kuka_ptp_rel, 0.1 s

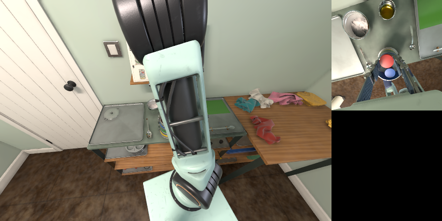R joints -32 19 -48 117 17 51 -11, 431 -68 189, 0 -1 -100, -25 -97 1, 46. Torso joints 354. Base. Head -20 48. Camera -6 108 689, 63 -23 -74, -34 -94 0

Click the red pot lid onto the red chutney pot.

GRIP(37.5)
